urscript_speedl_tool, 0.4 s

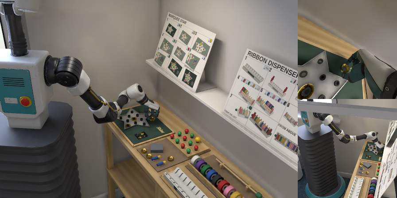R 36 1104 1737, 1 100 -1, 96 -1 27, 16, tips 15 25 124, 16 68 125, 7 45 63, -10 43 56, -22 42 51. Base. Camera 1160, 1 49 87, 100 -1 0

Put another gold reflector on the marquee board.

speedl(in_tool([0.177, -0.018, 0.011, 0.00, -0.01, -0.59]), a=5)
rq_move(254)
set_thumb([0.000, 0.000, 0.000])
set_index([0.000, 0.000, 0.000])
set_middle([0.000, 0.000, 0.000])
set_ring([0.000, 0.000, 0.000])
set_little([0.000, 0.000, 0.000])
set_base([0.000, 0.000, 0.000])
